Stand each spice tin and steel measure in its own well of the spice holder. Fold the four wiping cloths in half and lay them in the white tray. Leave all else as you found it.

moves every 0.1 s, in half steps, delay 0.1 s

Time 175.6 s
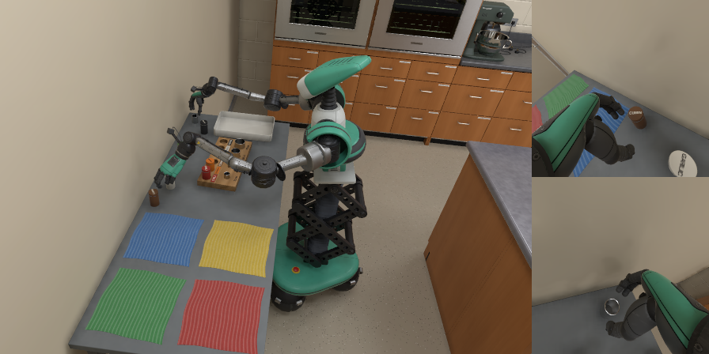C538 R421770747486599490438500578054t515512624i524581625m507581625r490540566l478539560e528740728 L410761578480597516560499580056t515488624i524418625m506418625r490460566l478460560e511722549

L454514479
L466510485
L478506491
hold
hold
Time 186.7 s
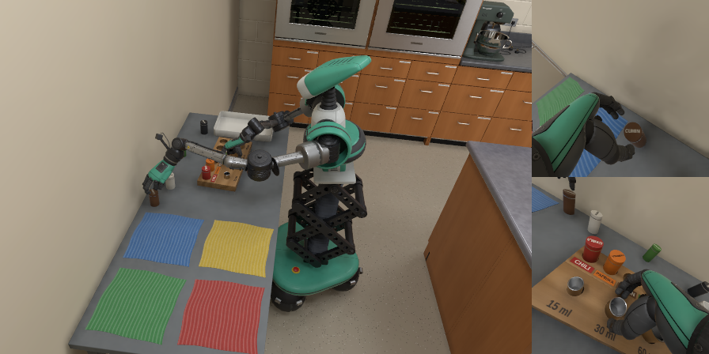C538 R476777638497598483401500517045t515517625i524577626m506576625r490540561l479540556e536763714 L400764573479597515559500580056t515488624i524418625m506418625r490460566l478460560e507721558

Rr500501503l500500502
Ri500499500r500500502l500500502
Rr500500502
hold
R502490499t500495500i500505500m500505500r500500501
R502472499t500492500i500508500m500508500
R500450500
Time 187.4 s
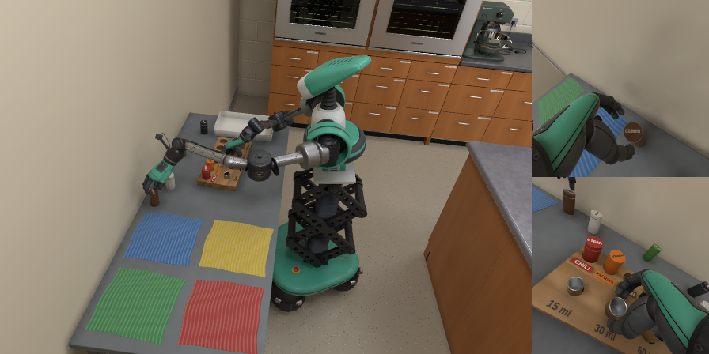C538 R476776638497598483401500517046t515516625i524577626m506578625r490541565l478540559e536763713 L400764573479597515559500580056t515488624i524418625m506418625r490460566l478460560e507721558

R500434500e473474490
R496428508
R488432521
R478450541503500500500
R472476559504502499500
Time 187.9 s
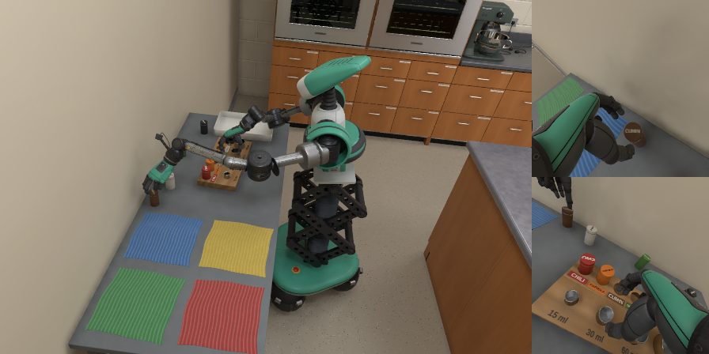C538 R475760640497598483401500517059t515510625i524584626m506584625r490541566l478540559e530757712 L400764573479597515559500580056t515488624i524418625m506418625r490460566l478460560e507721558

R466494568504502499500
R464500572504502499500
R466500571504502499500
R464500569504502499500
R464500569504502499500e512486539
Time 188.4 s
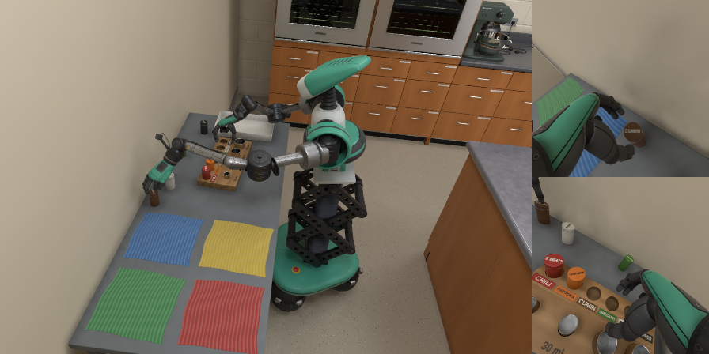C538 R467757657498599486402500519059t515510625i524584626m506584625r490541566l478540559e532754721 L400764573479597515559500580056t515488624i524418625m506418625r490460566l478460560e507721558

R466500571504502499500
R466498571504502499500
R466500571506502501500
R466500568506500501500
R464500569504502499500
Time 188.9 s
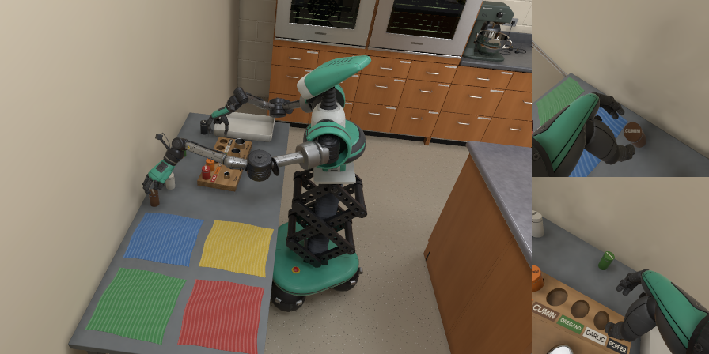C538 R457757676498600491402500520059t515510625i524584626m506584625r490541566l478540559e535751730 L400764573479597515559500580056t515488624i524418625m506418625r490460566l478460560e507721558

R464498569504502499500
R466498571504502499500
R467498570504502499500
R466500571506502501500
R464500569
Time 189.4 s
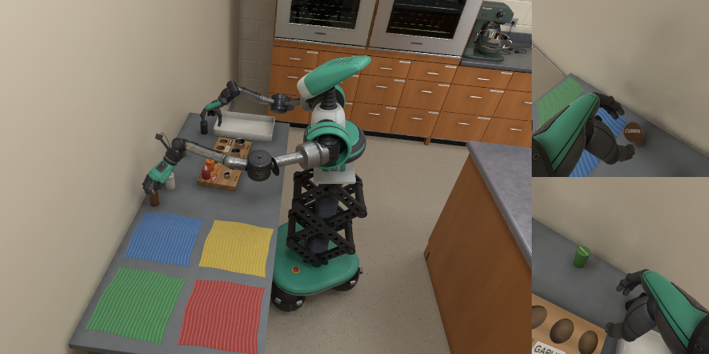C538 R448757695500600495402501521059t515510625i524584626m506584625r490541566l478540559e536748735 L400764573479597515559500580056t515488624i524418625m506418625r490460566l478460560e507721558

R464500569503502500500
R467500570504502499500
R467500570506502501500
R470510560506502501500
R478524541
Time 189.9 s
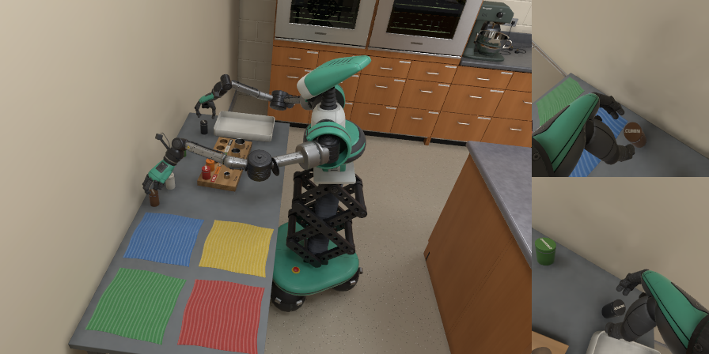C538 R439757714500600498403500523059t515510625i524584626m506584625r490541566l478540559e536744737 L400764573479597515559500580056t515488624i524418625m506418625r490460566l478460560e507721558

R490534523e508502507
R497532510
R500520503
R502510499
hold
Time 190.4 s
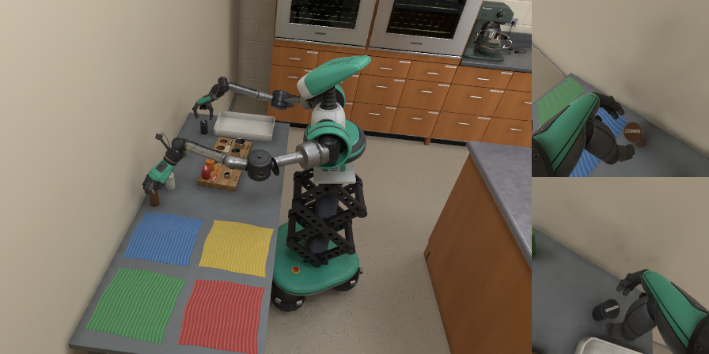C538 R436764720500600500403500523059t515510625i524584626m506584625r490541566l478540559e537744738 L400764573479597515559500580056t515488624i524418625m506418625r490460566l478460560e507721558

hold
hold
L492510503
L486522505
L488530507
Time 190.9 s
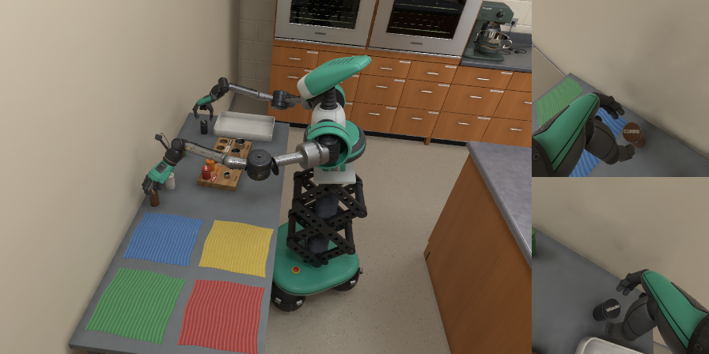C538 R436765720500600500403500523059t515510625i524584626m506584625r490541566l478540559e537744738 L399766574479597515559500580056t515488624i524418625m506418625r490460566l478460560e507721559

L492530506
L497532502
L500530500
L502518499
hold
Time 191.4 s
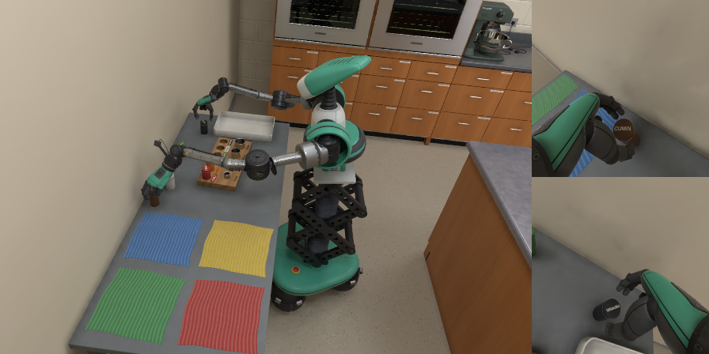C538 R436765720500600500403500523059t515510625i524584626m506584625r490541566l478540559e537744738 L398774575479597515559500580056t515488624i524418625m506418625r490460566l478460560e506725564

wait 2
Lt500494500i500505500m500505500
hold
Li500505500m500505500
L500500500t500496500i500505500m500505500
Lt500496500m500505500
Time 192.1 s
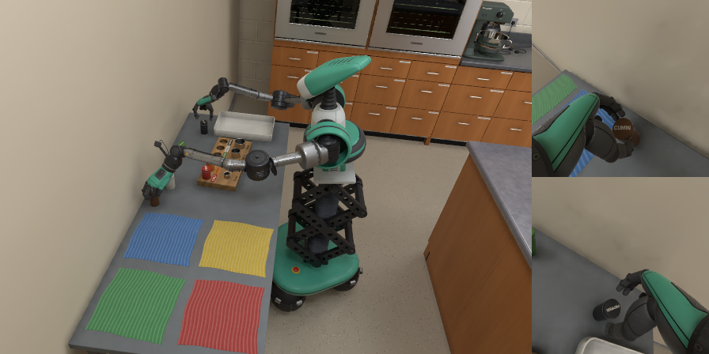C538 R436765720500600500403500523059t515510625i524584626m506584625r490541566l478540559e537744738 L398774575479597515559500580046t515483624i524423625m506423625r490460566l478460560e506725563

Lt500496500i500504500m500505500
Lt500496500i500504500m500505500
Lt500496500i500504500m500505500
Lt500501500i500504500m500501500
Lt500496499i500501500m500502499
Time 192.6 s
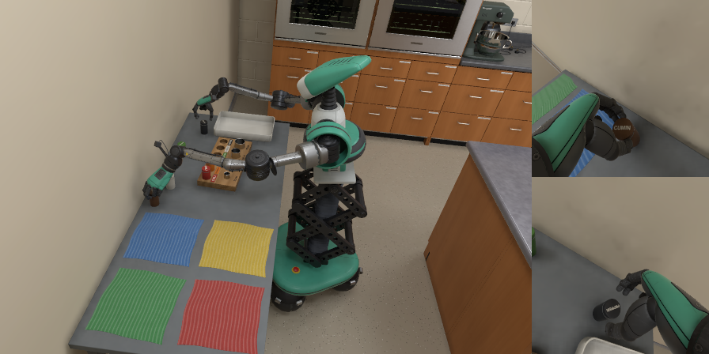C538 R436765720500600500403500523059t515510625i524584626m506584625r490541566l478540559e537744738 L398774575479597515559500580036t515480625i524429625m506429626r490460566l478460560e506725564

Lt501488498i499503499m500505498r500500498l501500498
Lt501481496i499505499m500508497r500500497
Li499507498l501500497
Lt501482496i499508498m499509497r500500497
Lt501483496m499510497r500500497l501500498
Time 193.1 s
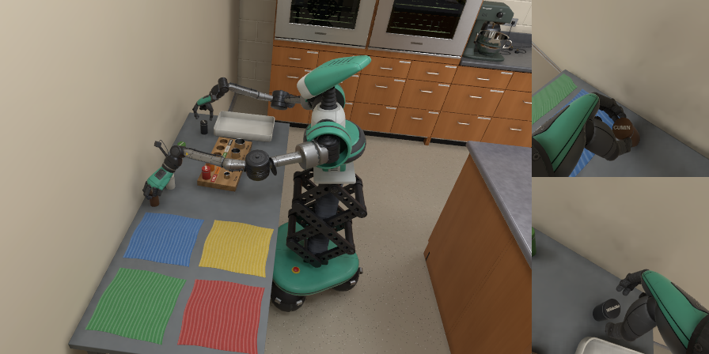C538 R436765720500600500403500523059t515510625i524584626m506584625r490541566l478540559e537744738 L398774575479597515559500580033t515478624i524430625m507430625r490460563l479460557e506725564

Ll500500498
Lr500500497l500500498
hold
Lr500499497l500499498
L502488499
L506472498
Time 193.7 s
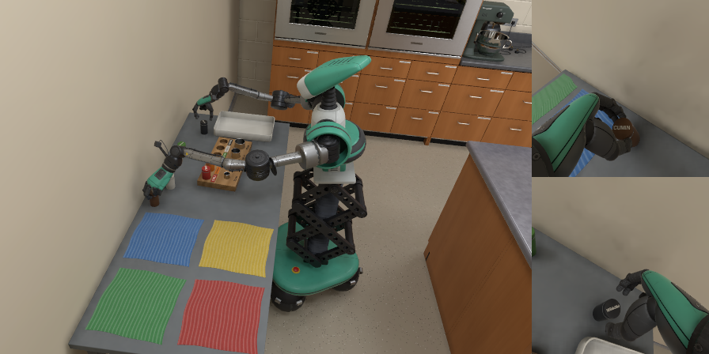C538 R436765720500600500403500523059t515510625i524584626m506584625r490541566l478540559e537744738 L398774575479597515559500580033t515478624i523430625m506430625r490460558l478460553e506725564

L509450498r500499499l500499498
L514432499
L517420502500502500500
L520420503500504500500r500499499
L526430515500510500500e510468467
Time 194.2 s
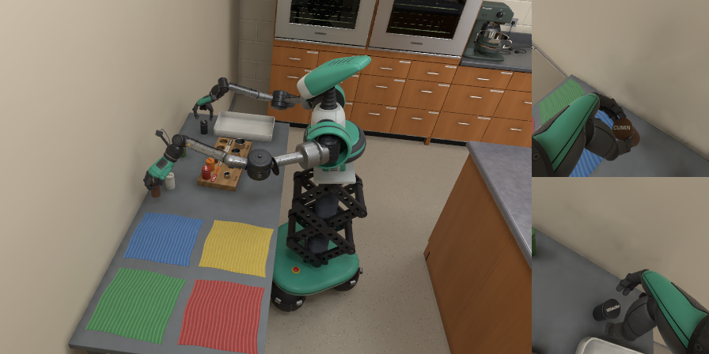C538 R436765720500600500403500523059t515510625i524584626m506584625r490541566l478540559e537744738 L401759575479597515560500580033t515478624i523430625m506430625r490459557l478459551e507721559

L535446534499520498500e517478462
L540466547499530498500
R500498500 L542484553502534499500
L542496556502534499500
L540498557502536499500
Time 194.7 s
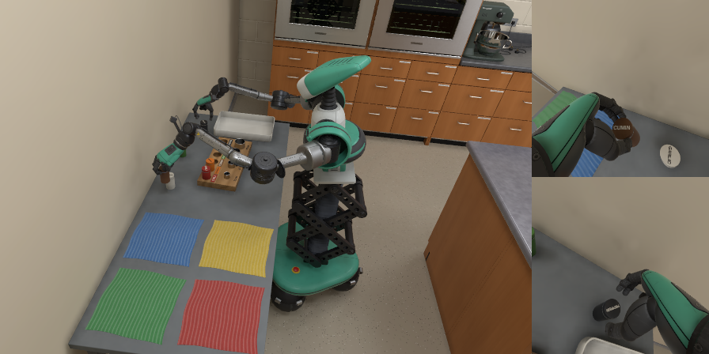C538 R436765720500600500403500523059t515510625i524584626m506584625r490541566l478540559e537744738 L411749585483597519576500565033t515478624i523430625m506430625r490458556l478458551e511717549

L540500557502536499500
L542500556502536499500
L540498557500534500500
L539498556500534500500e509496486
L540500557502536499500e507498490
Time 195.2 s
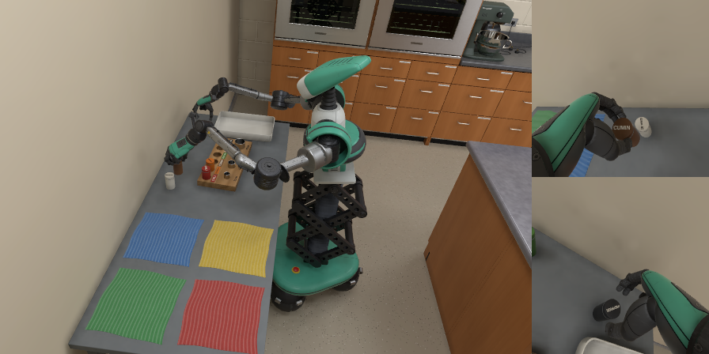C538 R436765720500600500403500523059t515510625i524584626m506584625r490541566l478540559e537744738 L422748600490597523593501537033t515478624i523430625m506430625r490458556l478458551e514719543

L542500556502536499500e504504495
L540498557502534499500e504502495
L539500556500534500500e500506500
L540498557500536500500e500502500
L542498559502536499500e498502504
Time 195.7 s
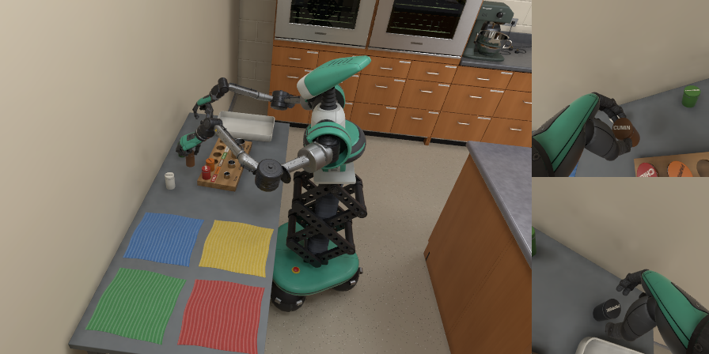C538 R436765720500600500403500523059t515510625i524584626m506584625r490541566l478540559e537745738 L433749616498597525600500505033t515478624i523430625m506430625r490458556l478458551e515720542

L540498557502534499500
L540498557500534500500
L540500557500534500500
L540500557500536500500
L540500557502536499500t500483496m500509498r499499499
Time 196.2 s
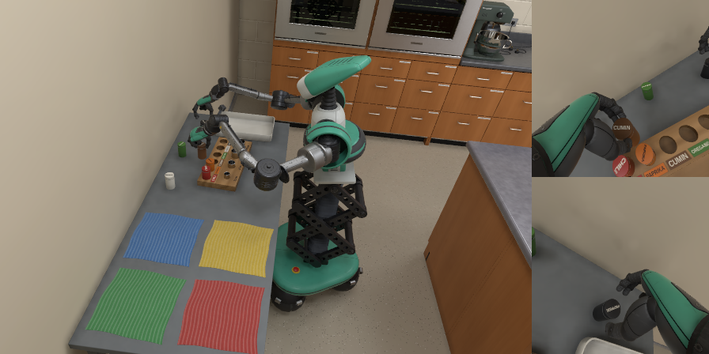C538 R436765720500600500403500523059t515510625i524584626m506584625r490541566l478540559e537744738 L445749631507597524596500473033t515478624i523430625m506430625r490458556l478458551e514721544

L540498557502534499500
L538512554500532500500
L535534546500528500500
L524550532500520500500e498518507
L511554514e501516502
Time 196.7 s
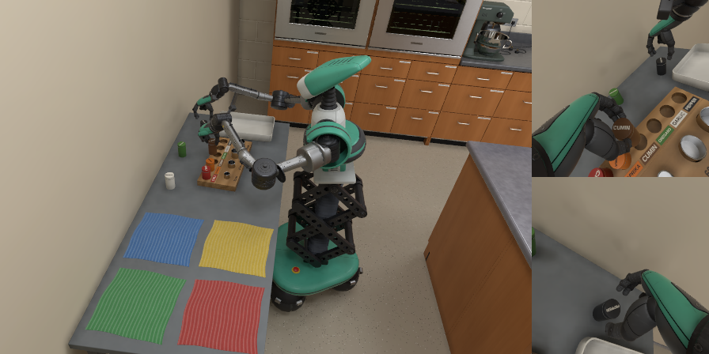C538 R436765720500600500403500523059t515510625i524584626m506584625r490541566l478540559e537744738 L455754645514597521584500446033t514478624i523430625m506430626r489457556l478458551e512724549

L504550502
L502538499502500499500
L500524497
L499510498
hold
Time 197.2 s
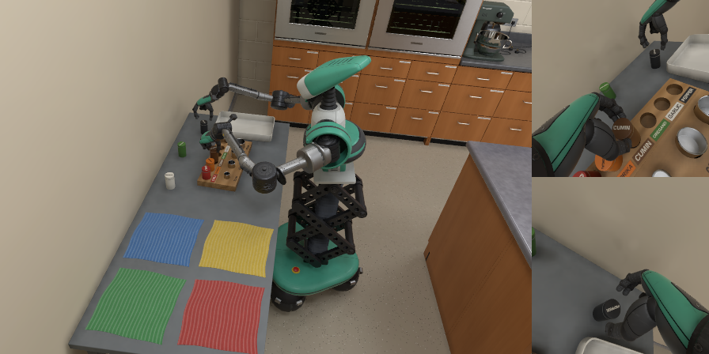C538 R436765720500600500403500523059t515510625i524584626m506584625r490541566l478540559e537744738 L456764645515597522583500444033t514478624i523430625m506430626r489457556l478458551e512728549

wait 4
L500496500
hold
hold
hold
L500502500
L500506500
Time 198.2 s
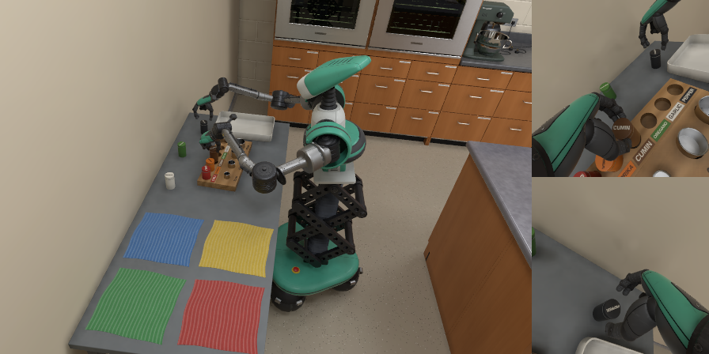C538 R436765720500600500403500523059t515510625i524584626m506584625r490541566l478540559e537744738 L455763645515597522583500445033t514478624i523430625m506430626r489457556l478458551e512728549

L497510500
L500510500
L500508500
L502508499
L502508499
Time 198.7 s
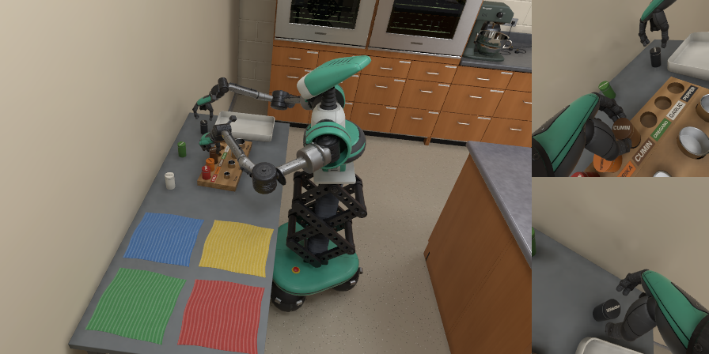C538 R436765720500600500403500523059t515510625i524584626m506584625r490541566l478540559e537744738 L455766645515597522583500445033t514478624i523430625m506430626r489457556l478458551e512729549

L501508502
L500508500
L500508500t502483496m500510496
L500506500
L500506500
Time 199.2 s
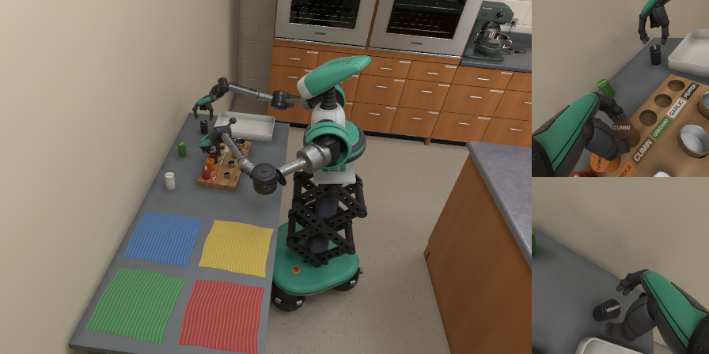C538 R436765720500600500403500523059t515510625i524584626m506584625r490541566l478540559e537744738 L455768645515597522583500445033t514478624i523430625m506430626r489457556l478458551e513730549

L502508499
L502508499
L500508500
L500508500
L501508502
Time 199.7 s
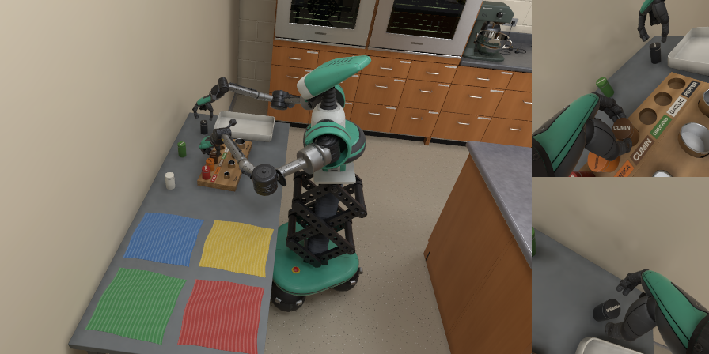C538 R436765720500600500403500523059t515510625i524584626m506584625r490541566l478540559e537744738 L455771645515597522583500445033t515478624i523430625m506430625r489457556l478458551e513731549

hold
hold
hold
Lt500488498i500505500m500506499
Lt500497500i500501500m500501500
Lt500501500i500499500m500499500
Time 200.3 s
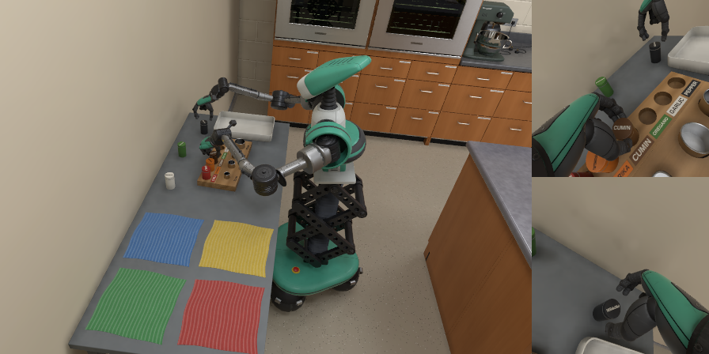C538 R436765720500600500403500523059t515510625i524584626m506584625r490541566l478540559e537744738 L455771646514597522583500445034t515479624i524430625m506430625r489457556l478458551e513731549

L502504499t500501500i500498500m500499500
Lt500502500i500498500m500498500
Lt500502500i500498500m500498500
Lt500506500i500494500m500492500r500501502l500501501
L500498500t500505500m500493500r501503503l501503503
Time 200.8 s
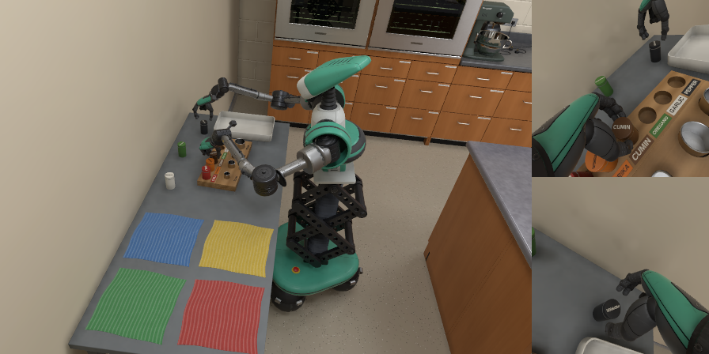C538 R436765720500600500403500523059t515510625i524584626m506584625r490541566l478540559e537744738 L455772645515597522583500445040t515482625i524427625m506427625r489457556l478458551e513732549

Li500496500r500502506l501502505
Li500498500r500501504
hold
Lr500500502l500500502
Lr500500502
Lr500500502
Lr500500502l501500502
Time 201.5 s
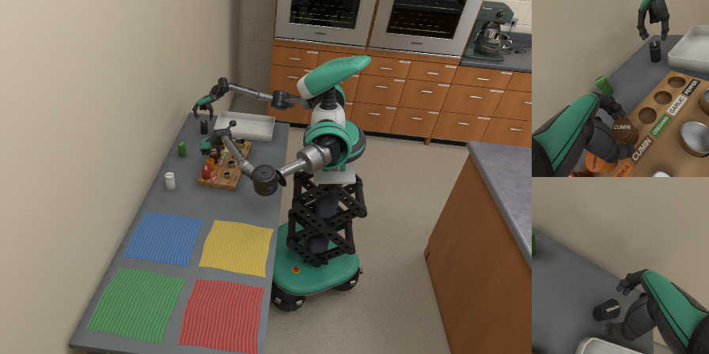C538 R436765720500600500403500523059t515510625i524584626m506584625r490541566l478540559e537744738 L455772645515597522583500445050t515486625i524421625m506421625r490460563l478461557e513731549

L500494500t500503500i500496500m500496500r500500502
L500478500t500504500i500495500r500500502
L500458500l500500501
L498440497498498501500
L489436488498496501500e494466499
L471454472496490501500
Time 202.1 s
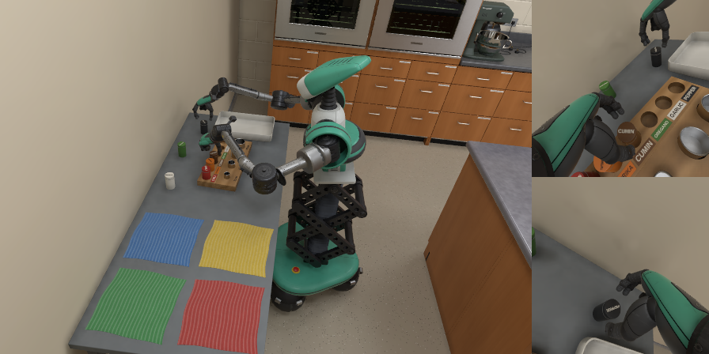C538 R436765720500600500403500523059t515510625i524584626m506584625r490541566l478540559e537744738 L455764645514597521584500445058t515490625i524417625m506417625r490460566l478461559e512729549

L455474456491484502500
L447490450490482503500
L446496448491482504500
L445500446491480504500
L446500448491480504500
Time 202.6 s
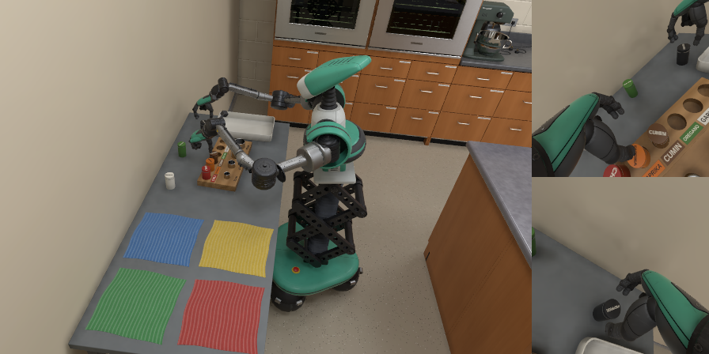C538 R436765720500600500403500523059t515510625i524584626m506584625r490541566l478540559e537744738 L443757634510598516590498456058t515490625i524417625m506417625r490460566l478461559e512723548

L446498448491482504500
L446498448490482503500
L446498448490480503500
L447500450491480504500
L446500448491482504500e491488514
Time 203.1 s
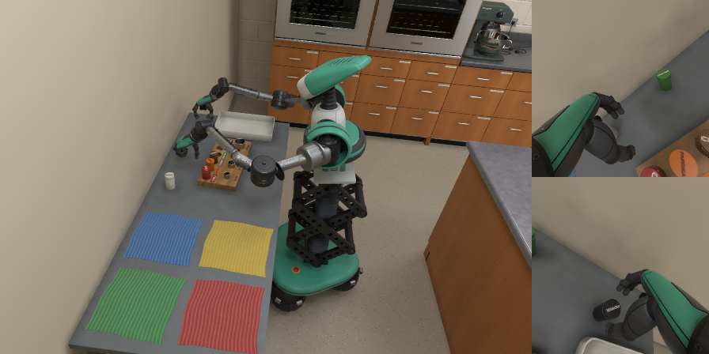C538 R436765720500600500403500523059t515510625i524584626m506584625r490541566l478540559e537744738 L428757620505599509596498473058t515490625i524417625m506417625r490460566l478461559e510722550

L444500449491482504500e490484517
L444498449491480504500
L450506453491482504500
L464520465492488503500
L479532478497492502500
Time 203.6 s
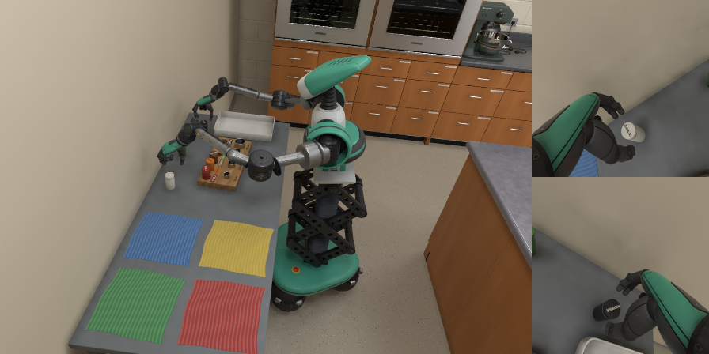C538 R436765720500600500403500523059t515510625i524584626m506584625r490541566l478540559e537744738 L413758607501600502600499490058t515490625i524416625m506417625r490460566l478461559e508719556

L493532490498496501500
L499524498
L500514500
hold
hold
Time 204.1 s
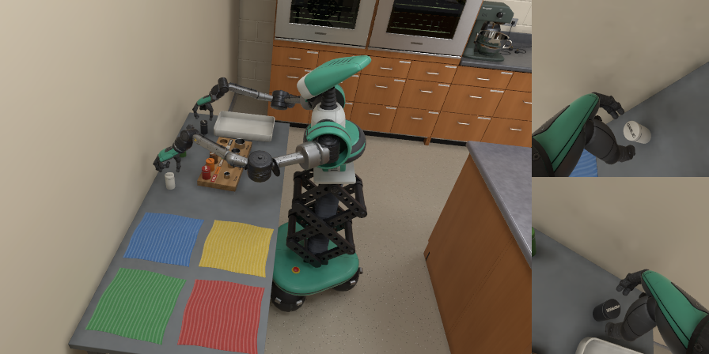C538 R436765720500600500403500523059t515510625i524584626m506584625r490541566l478540559e537744738 L410765604500600500600500494058t515490625i524416625m506417625r490460566l478461559e507721557

R498512504
R495524506
R495532506
R496530505
R500530503
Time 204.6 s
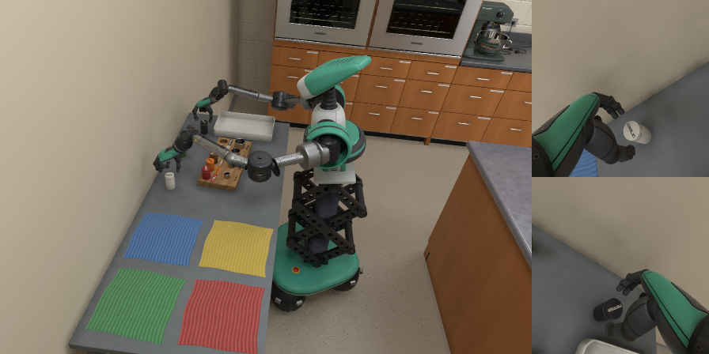C538 R435769721500600500403500523059t515510625i524584626m506584625r490541566l478540559e538746737 L410765604500600500600500494058t515490625i524416625m506417625r490460566l478461559e507721557

R500530500
R502520499
hold
hold
Rt500504500i500498500m500497500
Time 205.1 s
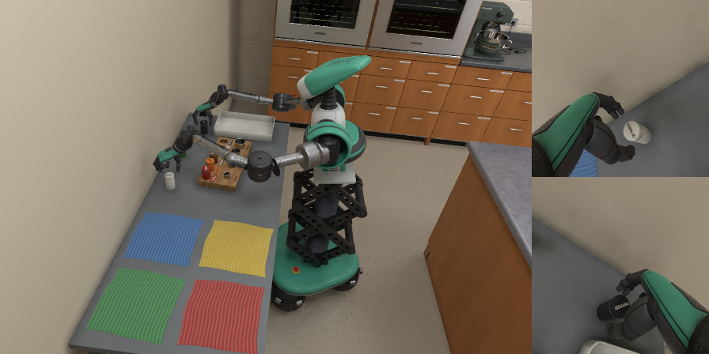C538 R435775721500600500403500523059t515510625i524584626m506584625r490541566l478540559e539748737 L410765604500600500600500494058t515490625i524416625m506417625r490460566l478461559e507721557

Rt500506500i500496500m500495500
Rt500506500m500495500
Rt500505500i500496500m500495500
Rt500504500i500495500m500495500
Rt500504500i500494500m500495500
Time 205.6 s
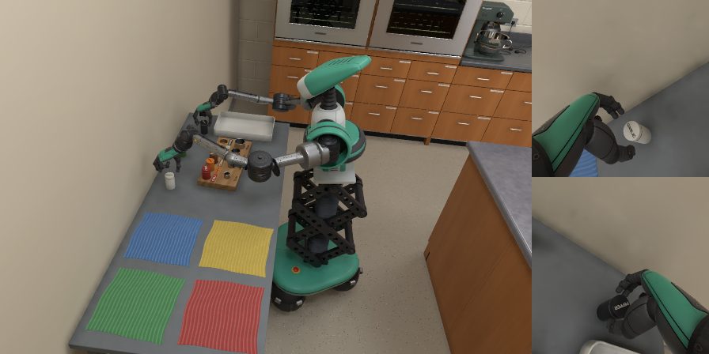C538 R435775721500600500403500523047t515517625i524579626m506578625r490541566l478540559e539748737 L410765604500600500600500494058t515490625i524416625m506417625r490460566l478461559e507721557

Rt500504500i500494500m500495500
Rt499504500i500494500m500495500
Rt499504500i500493500m500495500
Rt499500500i500493500m500498500
Rt500503499i500497499
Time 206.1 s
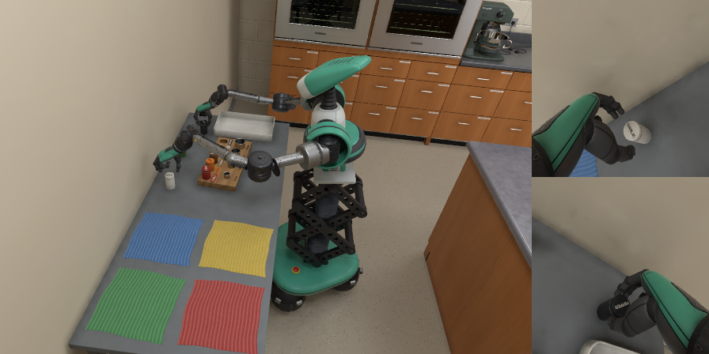C538 R435775721500600500403500523035t515520625i524570626m506571626r490541566l478540559e539748737 L410765604500600500600500494058t515490625i524416625m506417625r490460566l478461559e507721557

Rt501511498i499496499m500496499r500500499l501500499
Rt502519496i499494498m500493498r500500497l501500497
Rt502519496i499492498m500492497
Rt502519496i499490497m500491497r500500497l501500497
Rr500500497
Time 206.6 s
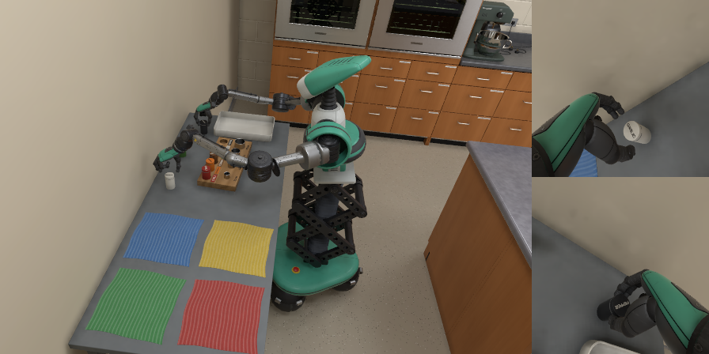C538 R435775721500600500403500523033t515522624i524569626m506570625r490540563l479540557e539748737 L410765604500600500600500494058t515490625i524416625m506417625r490460566l478461559e507721557

Rl500500498
Rr500500497l500500498
hold
Rr500501497l500501498
hold
R500496500
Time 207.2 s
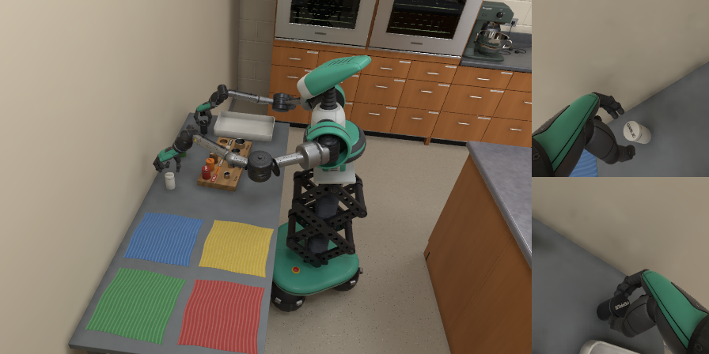C538 R435775721500600500403500523033t515522624i524569625m507570625r491541559l479540553e539748737 L410765604500600500600500494058t515490625i524416625m506417625r490460566l478461559e507721557

R500480500r499501499l500501499
R500462500
R502442499
R507432492r500501499l500501499
R519436478
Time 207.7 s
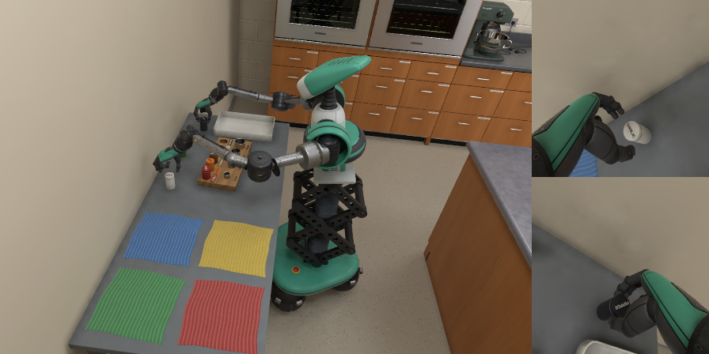C538 R435768721500600500403500523033t515522624i524569625m507570625r490542557l478541552e537745737 L410765604500600500600500494058t515490625i524416625m506417625r490460566l478461559e507721557

R534450465
R544470455502498499500
R550488447
R554498445499498498500
R554500445e514512509
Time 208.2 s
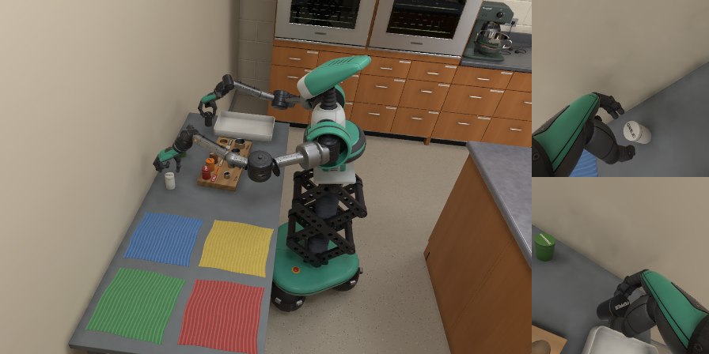C538 R444757712500600501403500522033t515522624i524569625m507570625r490543556l478542551e538745739 L410765604500600500600500494058t515490625i524416625m506417625r490460566l478461559e507721557

R554500445499498498500
R554500445
R552500443500498500500
R551504444
R540516457499498498500
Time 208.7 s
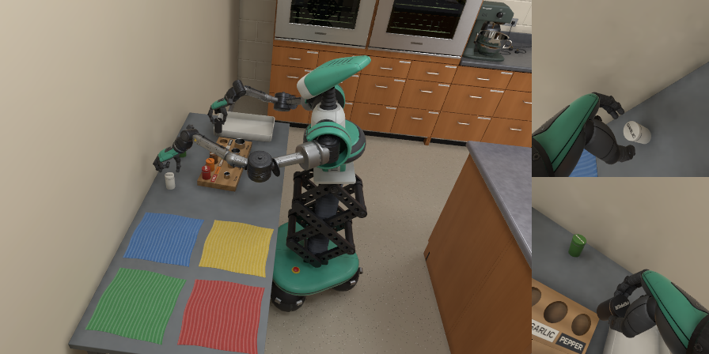C538 R458757697499600500402499521033t515522624i524569625m507570625r490543556l478542551e541748740 L410765604500600500600500494058t515490625i524416625m506417625r490460566l478461559e507722557

R527530472
R513532488t503519495
R505528496
R500514500
R500504500
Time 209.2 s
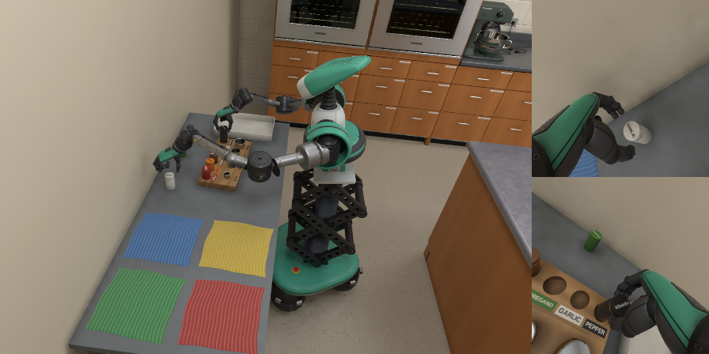C538 R464764690500600500402500521033t516522624i524569625m507570625r490543556l478542551e544752739 L410765604500600500600500494058t515490625i524416625m506417625r490460566l478461559e507722557

hold
hold
R501500502
R501504504
R501506504
R501506502
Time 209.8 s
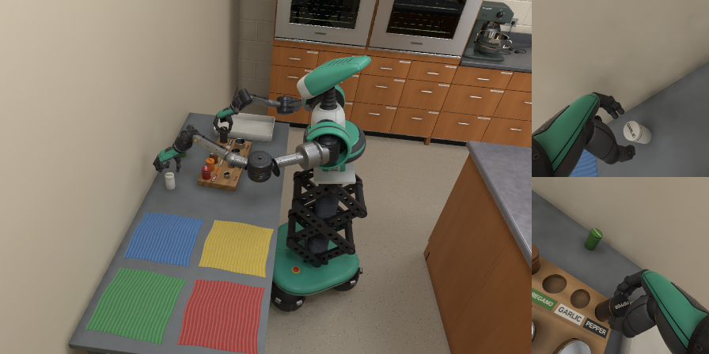C538 R464765691500600500402500520033t516522624i524569625m507570625r490543556l478542551e545753740 L410765604500600500600500494058t515490625i524416625m506417625r490460566l478461559e507722557

R502508499
R502508499
R500508500
R500508500
R500510500
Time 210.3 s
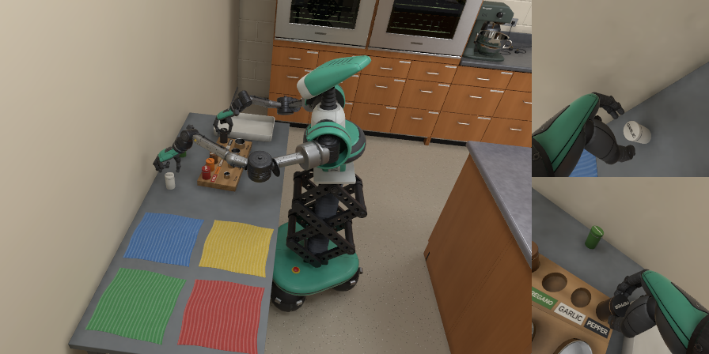C538 R464768691500600500402500520033t516522624i524569625m507570625r490543556l478542551e546754740 L410765604500600500600500494058t515490625i524416625m506417625r490460566l478461559e507722557

R501508502
R501508502
R502508499
R502508499
R500508500
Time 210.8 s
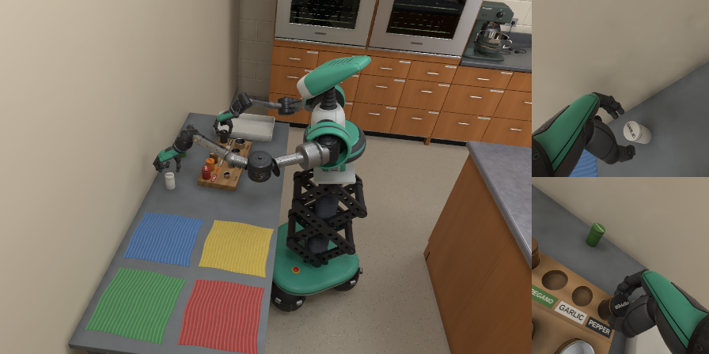C538 R464770691500600500402500520033t516522624i524569625m507570625r490543556l478542551e547754740 L410765604500600500600500494058t515490625i524416625m506417625r490460566l478461559e507722557

R500508500
R500508500t501518496i498490498
R500506500
hold
hold
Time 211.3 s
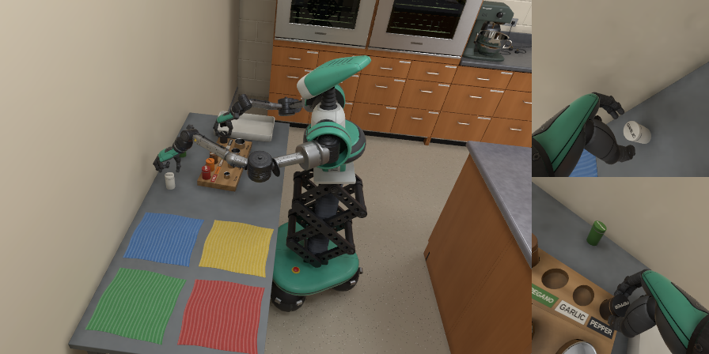C538 R464772691500600500402500520033t516522624i524569626m507570625r490543556l478542551e547755740 L410765604500600500600500494058t515490625i524416625m506417625r490460566l478461559e507722557

Rt500509498i499495499m500496499
Rt501500500i501500500m500499500
Rt500499500i500501500m500501500
Rt500499500i500502500m500502500
Rt500499500i499502500m500503500
Rt500498500i500503500m500503500
Rt500493500i500508500m500507500r500500503l501498502
Rt499495500r500499504l500499502
R503500500r500497504l500499504
